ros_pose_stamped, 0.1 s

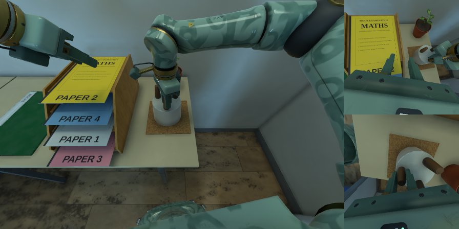R 504 -41 137, 0 2 -100, 97 24 1, 22. L 533 163 302, 57 -28 -77, -47 -88 -2, 37. Base. Head -10 53. Camera 208 -12 454, 60 -10 -80, -17 -99 0
right_pose: {position: {x: 0.5044, y: -0.0406, z: 0.1372}, orientation: {x: -0.615, y: -0.789, z: -0.008, w: 0.005}}
right_gripper: {position: 0.0221}
left_pose: {position: {x: 0.5325, y: 0.1627, z: 0.3024}, orientation: {x: 0.912, y: -0.229, z: 0.331, w: 0.073}}
left_gripper: {position: 0.0368}
base: {forward: 0.0000, left: 0.0000, turn_left: 0.000}
head: {pan: -0.169, tilt: 0.921}

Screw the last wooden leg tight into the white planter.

right_pose: {position: {x: 0.5049, y: -0.0414, z: 0.1327}, orientation: {x: -0.776, y: -0.630, z: 0.000, w: 0.009}}
right_gripper: {position: 0.0003}
left_pose: {position: {x: 0.5331, y: 0.1628, z: 0.3021}, orientation: {x: 0.912, y: -0.229, z: 0.331, w: 0.073}}
base: {forward: 0.0001, left: -0.0001, turn_left: 0.000}
